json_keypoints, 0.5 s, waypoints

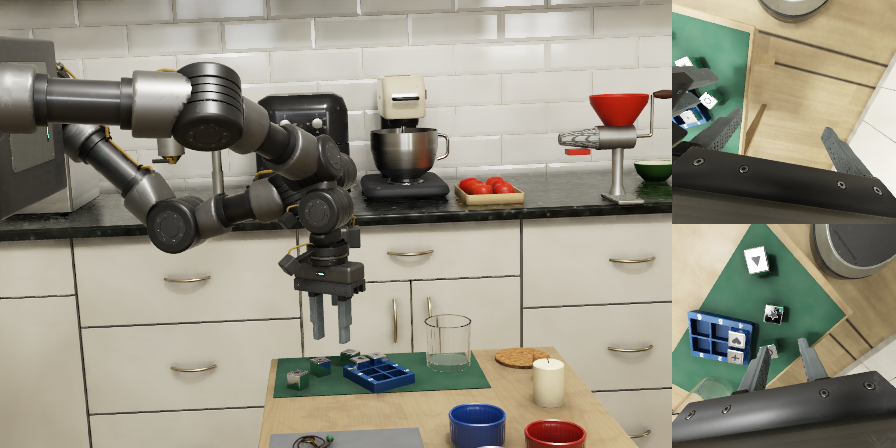R 606 -46 56, 0 0 -100, -83 56 0, 40. L 619 84 96, 0 0 -100, 0 100 0, 110. Camera 598 -1442 496, 2 98 -18, 100 -2 -4
{"right": {"points": [605.3, -46.3, 175.8, 630.2, -63.3, 55.9, 580.9, -29.6, 55.8]}, "left": {"points": [618.9, 84.1, 215.7, 618.9, 149.1, 95.8, 618.8, 19.1, 95.7]}}

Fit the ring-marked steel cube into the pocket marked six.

{"right": {"points": [606.9, -46.6, 180.7, 633.5, -61.3, 60.8, 581.2, -32.4, 60.5]}, "left": {"points": [618.8, 84.1, 215.5, 618.8, 149.1, 95.5, 618.7, 19.1, 95.5]}}
